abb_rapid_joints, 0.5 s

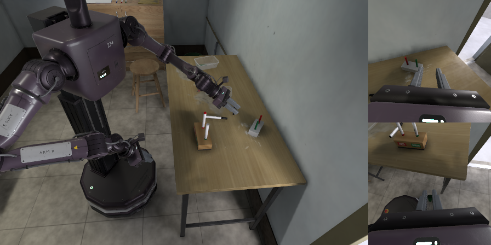R joints 9 70 -39 130 -39 -22 -113, 387 -135 820, 37 50 -79, 76 -65 -5, 12. L joints 19 45 -30 105 -8 -49 -120, 649 261 902, 86 5 -50, 6 -100 0, 33. Torso joints 692. Base. Camera 748 -595 1614, -29 65 -71, 90 43 3
T_ROB_R: MoveAbsJ [9.2,69.8,-38.8,129.8,-39.4,-21.5,-112.8], vmax, fine, tool0;
T_ROB_R: g_MoveTo 11.9;
T_ROB_L: MoveAbsJ [18.7,45.4,-30.4,104.5,-8.1,-48.8,-119.9], vmax, fine, tool0;
T_ROB_L: g_MoveTo 32.7;
Set_torso [691.7];
Set_base [0.0,0.0,0.0];

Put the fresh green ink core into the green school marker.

T_ROB_R: MoveAbsJ [19.6,51.2,-41.2,123.4,-42.0,-24.5,-118.8], vmax, fine, tool0;
T_ROB_R: g_MoveTo 0.0;
T_ROB_L: MoveAbsJ [24.1,40.5,-30.0,90.9,-10.4,-46.2,-121.3], vmax, fine, tool0;
Set_torso [690.6];
Set_base [-0.1,0.0,0.0];
